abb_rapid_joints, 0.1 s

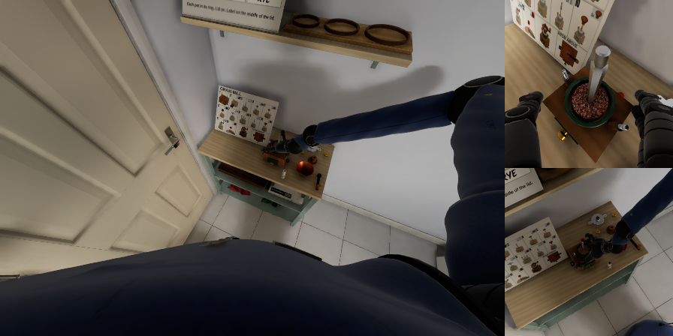R joints 83 33 -126 107 -19 -42 -151, 784 -64 114, 58 24 -78, 40 -92 1, 152, tips 0 -92 177, 15 90 178, -15 90 178. Torso joints 930. Base. Camera 126 3 930, 51 7 -86, 13 -99 0
MoveAbsJ [82.9,32.8,-125.7,107.0,-18.9,-42.1,-150.6], vmax, fine, tool0;
g_MoveTo 152.3;
Set_thumb [0.0,-92.2,176.6];
Set_index [15.2,90.3,178.4];
Set_middle [-15.2,90.1,178.2];
Set_torso [930.1];
Set_base [0.0,0.0,0.0];

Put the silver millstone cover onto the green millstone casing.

MoveAbsJ [83.4,33.1,-125.5,107.5,-19.5,-42.1,-150.2], vmax, fine, tool0;
Set_thumb [0.0,-91.2,176.6];
Set_index [15.2,90.5,178.5];
Set_middle [-15.2,91.0,177.8];
Set_base [0.0,0.1,0.0];
